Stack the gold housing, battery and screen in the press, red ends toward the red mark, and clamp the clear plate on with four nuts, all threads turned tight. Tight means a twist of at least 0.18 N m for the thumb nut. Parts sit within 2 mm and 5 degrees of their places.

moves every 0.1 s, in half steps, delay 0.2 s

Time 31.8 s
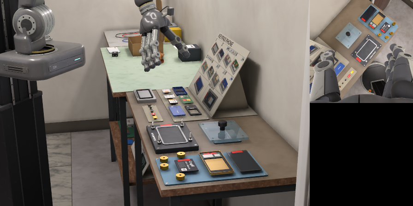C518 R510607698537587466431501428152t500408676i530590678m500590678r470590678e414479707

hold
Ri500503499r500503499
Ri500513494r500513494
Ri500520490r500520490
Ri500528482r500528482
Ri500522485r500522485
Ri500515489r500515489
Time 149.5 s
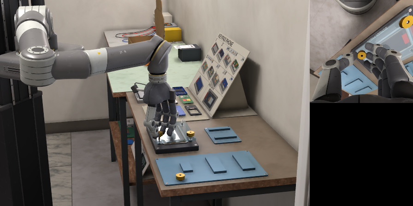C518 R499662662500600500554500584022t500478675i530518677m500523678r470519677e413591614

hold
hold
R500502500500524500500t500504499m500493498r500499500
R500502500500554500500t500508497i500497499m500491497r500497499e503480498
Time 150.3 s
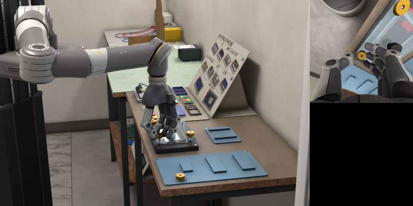C518 R499664663500600500581500559021t500478675i530516676m500523678r470517677e414587614

R500502500500602500500i500499500e506456498
R501500502500602500500t500508497e507462500
R500500500502604499500
R500500500502602499500e511456505
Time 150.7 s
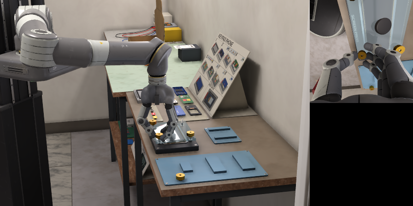C518 R499664663500600499599500485021t500479675i530515676m500523678r470516676e416577613

R501500502500602500500t500507498i500501501e511460505
R503500501500604500500
R502500499500604500500r500501500e513456508
R502500499500602500500m500491498
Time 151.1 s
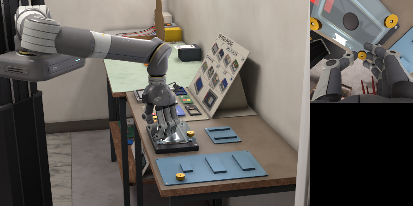C518 R499664663500600499560500420021t500479675i530515676m500523678r470516676e418568614

R502500499502602499500t500506498e512460511
R502500499502602499500
R502500499500602500500r500501501e514456514
R502502499500602500500i500501500e516460516
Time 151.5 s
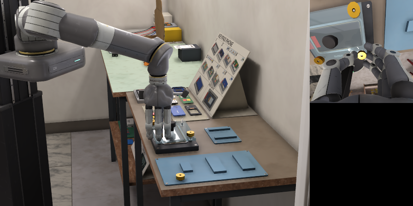C518 R499664663500600500485500401021t500478675i530516677m500523678r470516676e421558617

R502500499500604500500t500505499m500492498e513460516
R500500500500606500500
R500502500500608500500e517454522
R501500497500606500500
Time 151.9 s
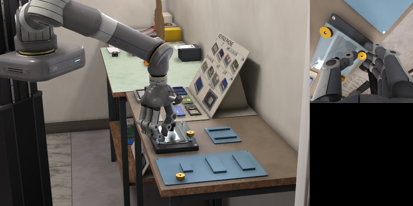C518 R500664663500600500419500441022t500478676i530516677m500523678r470518677e424548620

R501500497500606500500m500493498e518456527
R500500500500608500500t500504499
R499500498500608500500e520458530
R499500498500608500500t500503499r500501500
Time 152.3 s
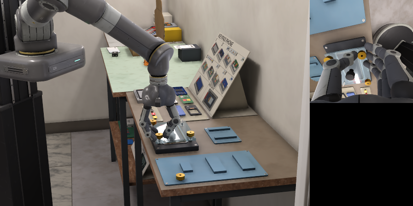C518 R500664663500600500402500519022t500478676i530517677m500523678r470518677e428538626

R499500498500608500500i500501500e522460536
R499500498500606500500
R499500498500606500500e522464540
R500500500500608500500t500504499m500492498
